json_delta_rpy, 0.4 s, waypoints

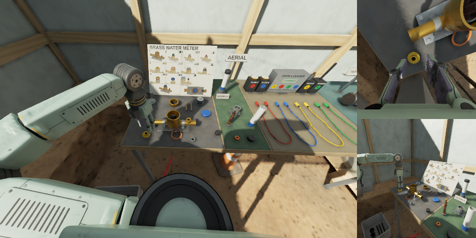R 566 171 77, 0 -1 -100, -39 -92 1, 45. Camera 233 4 520, 65 3 -76, 4 -100 0

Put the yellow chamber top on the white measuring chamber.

{"arm": {"position": {"x": -4.8, "y": 12.1, "z": -32.0}, "rotation": {"roll": 0.5, "pitch": -0.1, "yaw": 6.6}}}
